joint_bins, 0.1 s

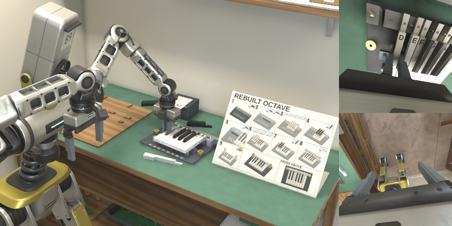R joints 139 35 -99 106 -46 98 -109, 322 -113 341, 0 0 -100, 0 -100 0, 110. L joints 26 124 -66 115 109 -47 74, 202 534 46, 0 0 -100, 99 -11 0, 13. Torso joints 410. Base. Camera 1098 -967 1033, -45 77 -46, 86 52 2

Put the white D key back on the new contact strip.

128 128 128 128 128 128 128 255 128 128 129 128 128 127 128 52 128 128 128 128
